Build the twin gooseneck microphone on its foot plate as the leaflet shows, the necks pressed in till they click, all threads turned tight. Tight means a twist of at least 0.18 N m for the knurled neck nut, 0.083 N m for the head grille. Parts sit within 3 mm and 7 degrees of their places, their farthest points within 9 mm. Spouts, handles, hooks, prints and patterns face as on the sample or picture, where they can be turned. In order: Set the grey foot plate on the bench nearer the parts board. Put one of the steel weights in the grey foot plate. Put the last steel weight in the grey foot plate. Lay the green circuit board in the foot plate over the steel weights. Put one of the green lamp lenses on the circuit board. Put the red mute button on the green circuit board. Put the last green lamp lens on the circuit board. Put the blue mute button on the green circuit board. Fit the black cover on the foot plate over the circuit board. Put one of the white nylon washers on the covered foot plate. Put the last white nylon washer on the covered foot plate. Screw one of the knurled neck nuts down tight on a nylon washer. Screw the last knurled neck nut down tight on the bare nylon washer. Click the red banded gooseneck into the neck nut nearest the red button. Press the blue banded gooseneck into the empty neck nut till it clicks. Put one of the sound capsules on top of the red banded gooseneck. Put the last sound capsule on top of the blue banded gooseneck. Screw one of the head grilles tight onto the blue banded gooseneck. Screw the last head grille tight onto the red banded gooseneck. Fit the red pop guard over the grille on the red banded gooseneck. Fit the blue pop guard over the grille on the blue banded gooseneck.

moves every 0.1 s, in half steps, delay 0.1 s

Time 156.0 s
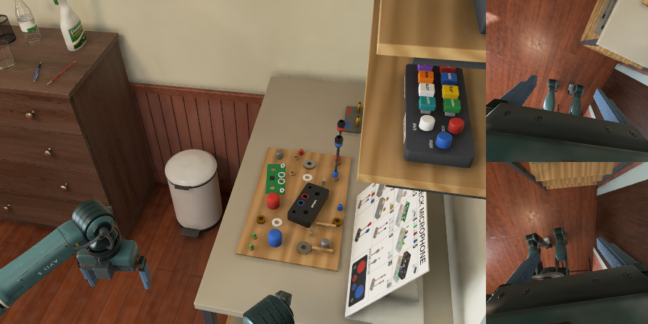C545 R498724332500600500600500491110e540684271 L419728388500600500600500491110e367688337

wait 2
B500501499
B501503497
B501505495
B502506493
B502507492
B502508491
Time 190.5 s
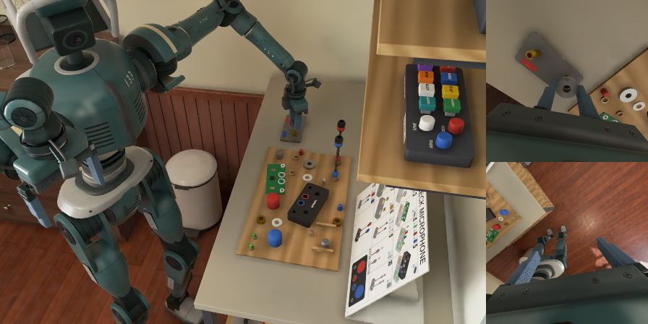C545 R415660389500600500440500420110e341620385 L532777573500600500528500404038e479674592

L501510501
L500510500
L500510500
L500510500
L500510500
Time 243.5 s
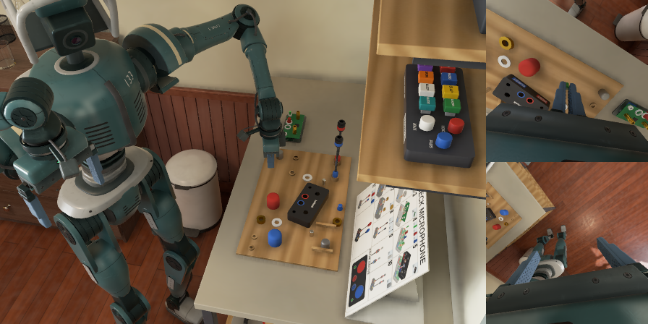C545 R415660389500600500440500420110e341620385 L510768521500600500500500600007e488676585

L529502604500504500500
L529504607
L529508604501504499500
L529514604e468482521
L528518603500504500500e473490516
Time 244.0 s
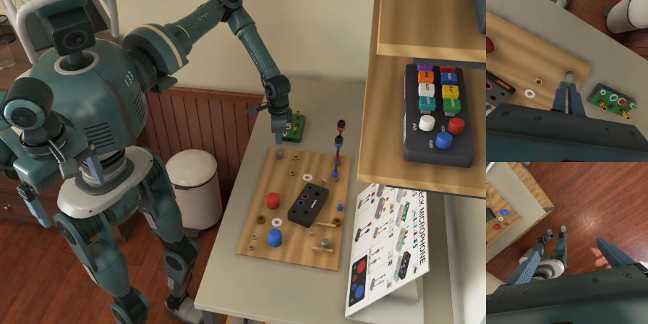C545 R415660389500600500440500420110e341620385 L517769548500600500503500600007e477668593

L528526597500504500500
L523532590
L517534562
L510532535501502499500
L503522514
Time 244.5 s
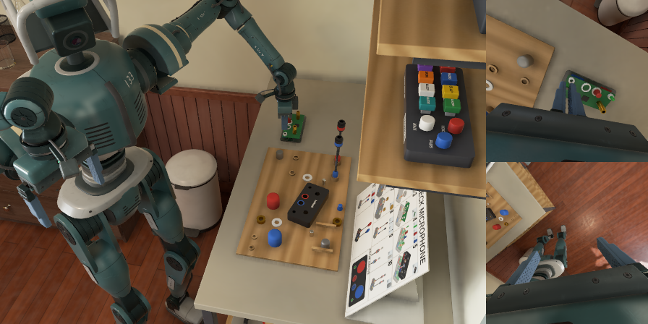C545 R415660389500600500440500420110e341620385 L523777570500600499505501600007e477669593

hold
hold
hold
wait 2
L501504501
L501508501
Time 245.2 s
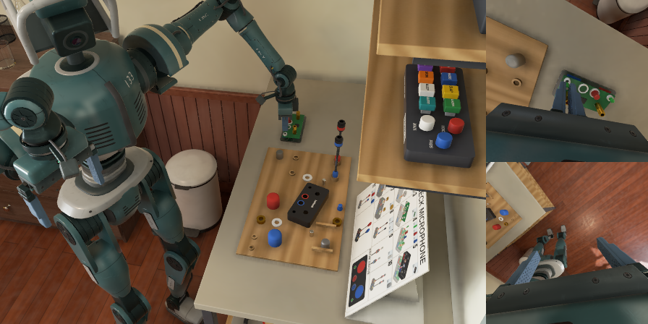C545 R415660389500600500440500420110e341620385 L524779571501600500505500600007e477669593

L500510500
L500510500
L500510500
L500510500
L500508500
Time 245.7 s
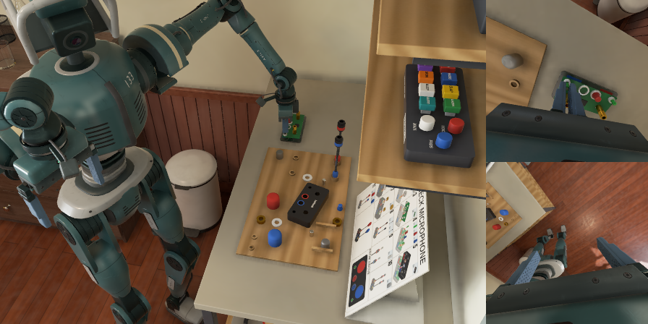C545 R415660389500600500440500420110e341620385 L524781571500600500505500600007e479670592

L500508500
L500510500
L500508500
L500504500
L500502500
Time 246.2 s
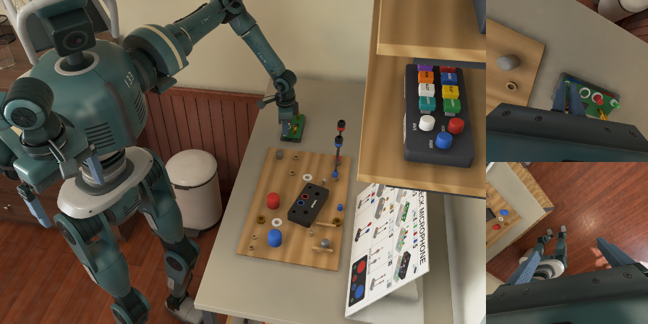C545 R415660389500600500440500420110e341620385 L524784571501600500505500600007e480671591

hold
hold
hold
L500500500500500500512
hold
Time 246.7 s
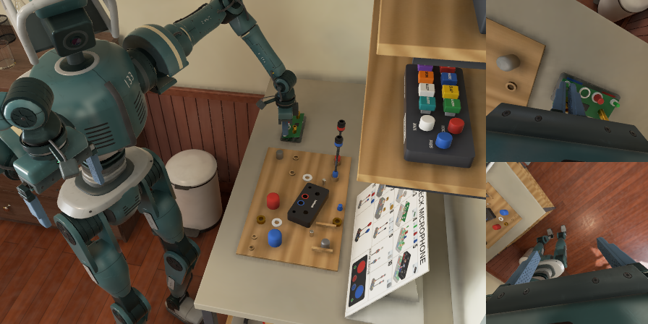C545 R415660389500600500440500420110e341620385 L524784571501600500505500600007e480671591

hold
hold
L500492500
L500472500
L501454487500498500509
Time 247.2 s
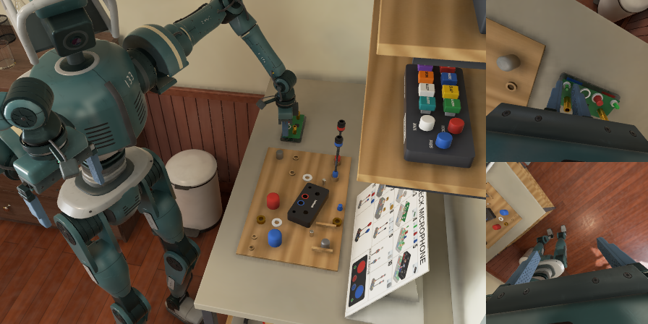C545 R415660389500600500440500420110e341620385 L524783571500600500505500600019e478670592

L501440462500496500500
L502440435499492501500
L502448412499488501500
L506462397500484500500
L513472390501484501500
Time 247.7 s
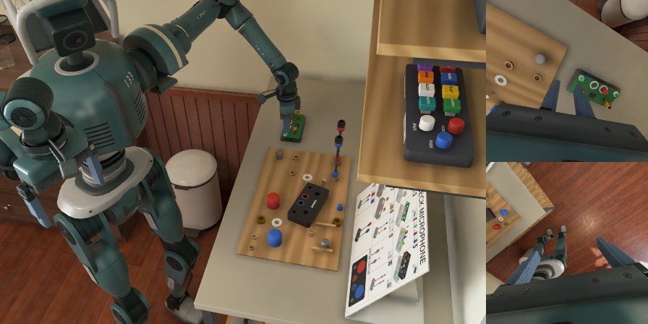C545 R415660389500600500440500420110e341620385 L524768556500600500498500600028e478669593

L522478390500484503500
L532484391499484501500
L537488391500484500500
L542492392500484500500e565532437
L544494395500482500500e562528429
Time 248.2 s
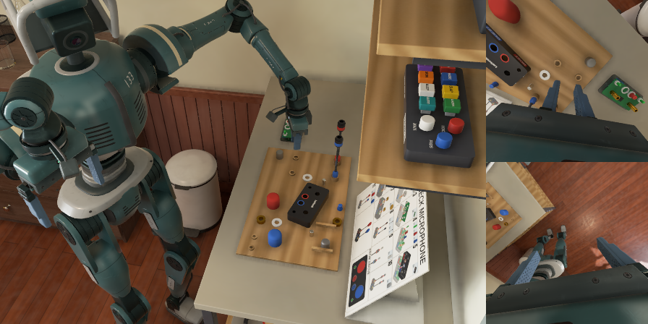C545 R415660389500600500440500420110e341620385 L531763527500600500484500599028e492679580

L549496396499482499500
L549504399500484500500
L557506402500484500500
L564512406500484500500
L570520412499484499500
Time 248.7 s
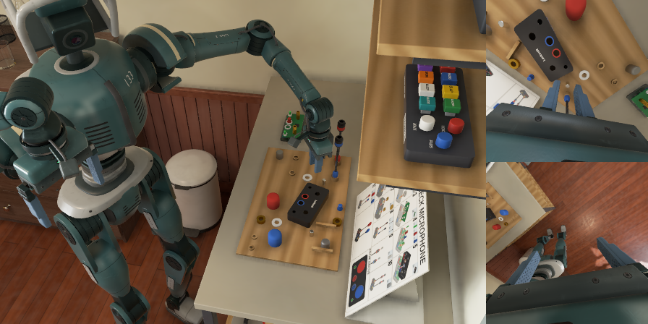C545 R415660389500600500440500420110e341620385 L545763501499600500468500595028e506687557

L569536425500486497500
L556560443501488499500
L539570463500492500500
L523564483499496499500
L510544496
